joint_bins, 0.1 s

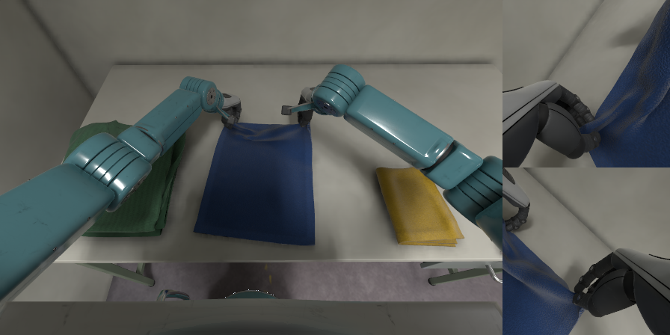R joints 56 28 -58 94 23 -79 56, 578 -144 909, 3 0 -100, 100 -6 3, 0, tips 18 42 123, 24 56 125, 4 53 124. L joints 60 -1 -42 34 35 -44 -4, 661 63 816, 1 0 -100, -90 43 -1, 15, tips 16 -33 122, 21 -62 124, 4 -65 124. Torso joints 333. Base. Head 0 57. Camera 129 0 1375, 54 0 -84, 0 -100 0

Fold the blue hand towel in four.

128 128 128 128 128 128 128 0 128 128 128 128 128 128 128 128 128 128 128 128 127 128 128 128 77 128 130 128 128 127 128 128 127 128 128 128 128 128 128 128
